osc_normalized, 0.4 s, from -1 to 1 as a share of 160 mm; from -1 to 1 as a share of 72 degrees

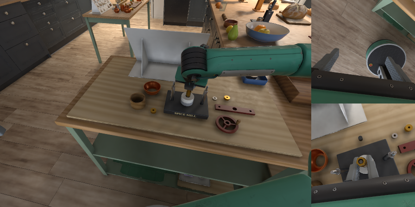R 569 -262 144, 49 -30 -82, -53 -85 0, 17. L 436 420 191, 0 0 -100, 0 -100 0, 110. Base. Camera 133 -16 527, 68 -15 -72, -21 -98 0

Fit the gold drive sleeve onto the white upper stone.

[-0.002, 0.001, -0.058, 0.000, 0.000, -0.009, 0.99, 0.000, 0.000, 0.000, 0.000, 0.000, 0.000, -1.00, 0.000, 0.000, 0.000]
